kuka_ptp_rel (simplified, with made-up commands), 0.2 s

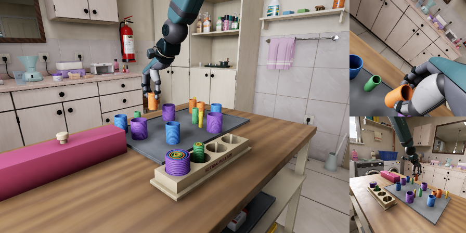R joints 2 67 75 0 0, 747 -7 123, 1 0 -100, 100 -3 1, 28, tips 15 24 124, 24 67 125, 7 67 126. Torso joints 808. Camera 138 417 274, 72 -62 -30, -66 -75 -2

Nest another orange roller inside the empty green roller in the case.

PTP_REL {A1 -0.84, A2 -6.40, A3 10.69, A4 -3.99, A5 0.16}
GRIP(12.8)
